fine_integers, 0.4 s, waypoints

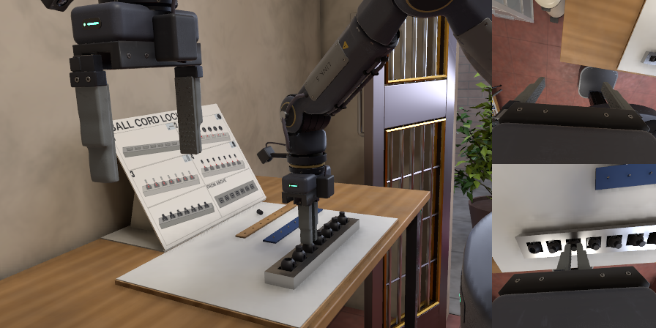R 440 -110 59, 0 0 -100, -8 -100 0, 10. L 417 343 297, 0 0 -100, 0 -100 0, 110. Camera 151 675 369, 45 -87 -20, -89 -45 -5
43981,-11046,5936,-31378,1248,62,1041,41667,34250,29713,31409,-3,-23,11000

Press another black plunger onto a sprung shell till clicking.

43961,-11099,5675,-31389,1246,67,658,41763,34252,29689,31421,0,-15,11000
